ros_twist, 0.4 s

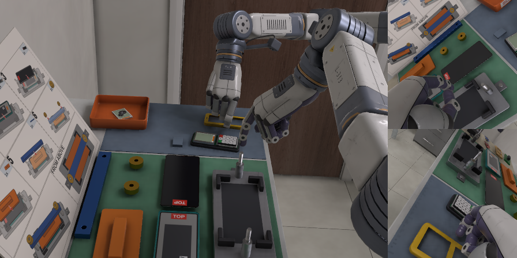R 508 -219 861, 0 0 -100, 11 99 0, 32, tips 15 14 108, 15 80 109, 6 44 74, -10 40 66, -21 40 59. L 442 58 995, -19 0 -98, -98 0 19, 0, tips 33 -78 95, 29 -110 121, 5 -40 64, -10 -38 59, -22 -38 54. Camera 606 786 1497, -1 -83 -55, -100 -2 5

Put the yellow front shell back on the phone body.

right_twist: {linear: {x: -0.001, y: -0.002, z: -0.018}, angular: {x: 0.00, y: 0.00, z: 0.02}}
right_gripper: {position: 0.032}
right_thumb: {thumb_x: 0.000, thumb_y: 0.000, thumb_z: 0.000}
right_index: {index_x: 0.000, index_y: 0.000, index_z: 0.000}
right_middle: {middle_x: 0.000, middle_y: 0.000, middle_z: 0.000}
right_ring: {ring_x: 0.000, ring_y: 0.000, ring_z: 0.000}
right_little: {little_x: 0.000, little_y: 0.000, little_z: 0.000}
left_twist: {linear: {x: 0.000, y: 0.000, z: 0.000}, angular: {x: 0.00, y: 0.00, z: 0.00}}
left_gripper: {position: 0.000}
left_thumb: {thumb_x: 0.000, thumb_y: 0.000, thumb_z: 0.000}
left_index: {index_x: 0.000, index_y: 0.000, index_z: 0.000}
left_middle: {middle_x: 0.000, middle_y: 0.000, middle_z: 0.000}
left_ring: {ring_x: 0.000, ring_y: 0.000, ring_z: 0.000}
left_little: {little_x: 0.000, little_y: 0.000, little_z: 0.000}
